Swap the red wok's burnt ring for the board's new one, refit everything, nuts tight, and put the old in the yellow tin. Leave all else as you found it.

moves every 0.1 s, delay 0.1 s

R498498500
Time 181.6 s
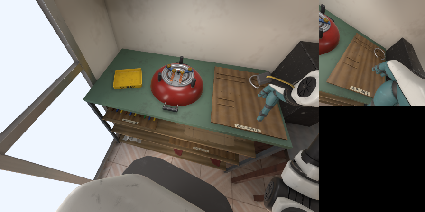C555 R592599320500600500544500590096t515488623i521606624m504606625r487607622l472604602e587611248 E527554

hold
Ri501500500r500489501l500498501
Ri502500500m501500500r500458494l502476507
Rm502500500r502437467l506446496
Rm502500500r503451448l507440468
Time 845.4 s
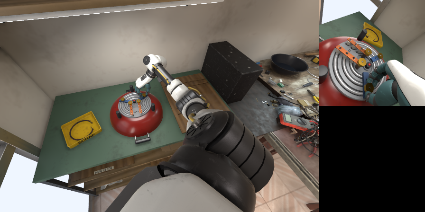C551 R475651394501600500401501487016t514531624i523562625m506562625r490540560l479540554e539604329 E449551

R500498498500547500500r500501498l500501498
R499498498501546500500t505524491m499488495
R499498498501547500500r500501499l500501499
R499498498501548500500
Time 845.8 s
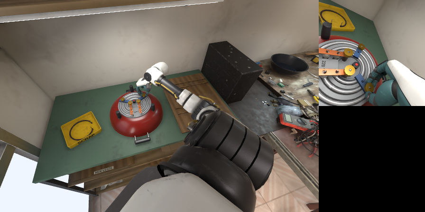C551 R475651394501600500413501550015t513531624i524562625m506562625r490541557l479541552e547610321 E449551

R499498499500550500500r499501499l500501499
R500498499500553500500
R500498499500554499500
R500498499500554498500t507524491r500502499
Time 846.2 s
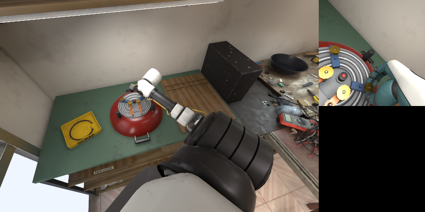C551 R475651394499600499465501594015t513532624i524562625m506562625r490541556l478542551e534621312 E449551

R500498499500553498500
R500498499500552499500
R500498499500546499500
R500497499500538498500
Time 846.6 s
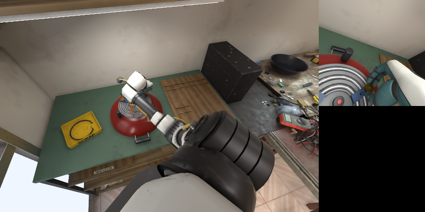C551 R475651394499600499536501593015t512531624i524562625m506562625r490543556l478542551e513622310 E449551

R501497499500523498500t509525491
hold
Ri498489496m499486493
hold
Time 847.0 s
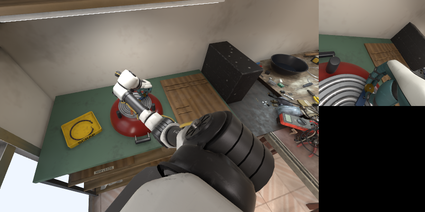C551 R475651394500600499559500580015t512531624i524560625m506563625r490543556l478542551e508620310 E449551

hold
R501498498500509500500
R501498498500518500500t509526490m499486494
R501498498500523500500
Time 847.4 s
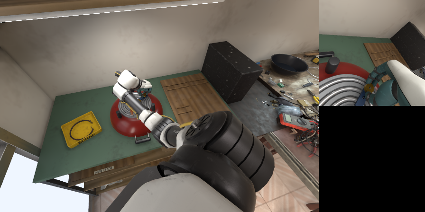C551 R475651394500600499565501576015t513531624i524560625m506562625r490543556l478542551e504618312 E449551

R501498498500521499500
R501498498500514499500
hold
hold
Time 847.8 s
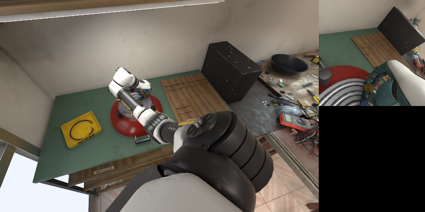C551 R475651394500600500581500558015t515532624i524560625m506562625r490543556l478542551e500615313 E449551

hold
R502498498500509500500
R501498498500518500500
R501498498499522500500
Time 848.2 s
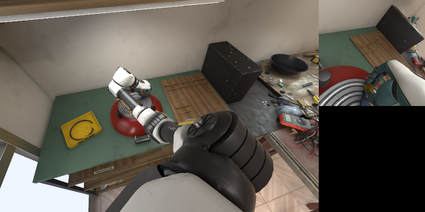C551 R475651394500600500586500552015t514531624i524560625m506563625r490543556l478542551e497613315 E449551

R501498498499521500500
R501498498500514500500
hold
hold
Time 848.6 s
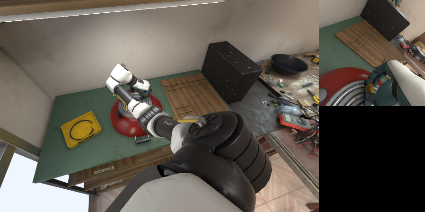C551 R475651394500600500595500531014t513532624i524559624m506563625r490543556l478542551e493609318 E449551

hold
R500498498500509500500t511525490m500485493
R500498498500518500500
R500498498500522501500
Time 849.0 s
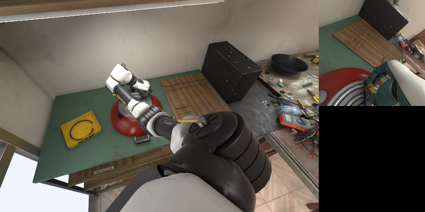C551 R475651394500600500597500523014t513532624i525559624m506563625r490543556l478542551e491606320 E449551

R500498499500521501500
R500498498500514500500
hold
R500498497500502500500t506522491m498482492
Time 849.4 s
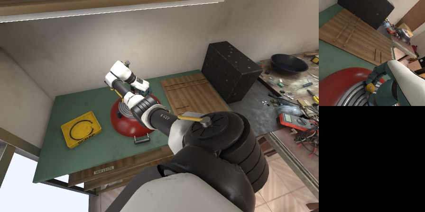C551 R475651394500600500600500500011t521535623i524558624m507564625r490543556l478542551e488600323 E449551

Rt499519493
Rt498519493i498491497m499481491
Rt493512495m501487495
Rt494509496i499495498m501489495r500500501l500500501
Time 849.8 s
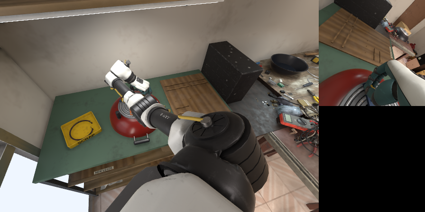C551 R475651394500600500600500499000t525544620i523555623m505561625r490543556l478542551e487600323 E449551

Rt492498501i500503501m501497498r500499502l501499504
Rt490484504i501512502m501506500r500498505l501498506
Rt490479504i501515502m501508500r500498508l501498506
R499500497499498500500t490478504m500508500l500499502
